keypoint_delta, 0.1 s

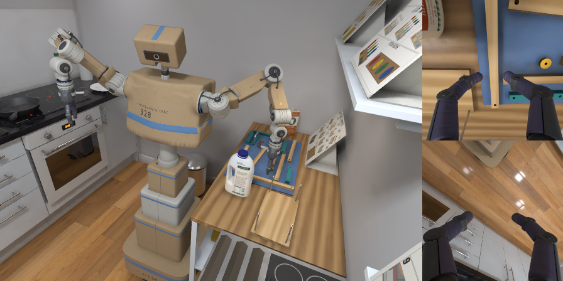R -585 506 992, 0 100 0, 28 0 -96, 62, tips 0 -40 146, 0 39 147. L 357 744 1023, 0 100 0, 38 0 93, 32, tips 0 25 146, 0 -24 146. Base. Camera 837, 4 50 87, 100 -7 0

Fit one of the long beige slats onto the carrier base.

R500500500t500500500i500500500 L498515502502500504499500495t500500500i500499500 B500500500
